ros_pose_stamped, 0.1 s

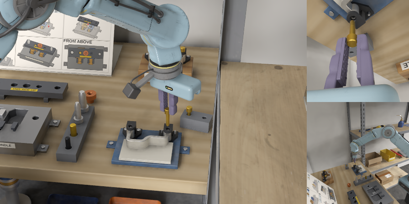R 489 -440 103, 6 -4 -100, 51 86 0, 12. Camera -437 -496 719, 83 8 -55, 10 -100 1
pose: {position: {x: 0.4887, y: -0.4396, z: 0.1029}, orientation: {x: 0.266, y: 0.963, z: -0.011, w: 0.033}}
gripper: {position: 0.0124}

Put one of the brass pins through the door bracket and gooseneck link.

pose: {position: {x: 0.4894, y: -0.4402, z: 0.0999}, orientation: {x: 0.266, y: 0.963, z: -0.007, w: 0.035}}
gripper: {position: 0.0000}
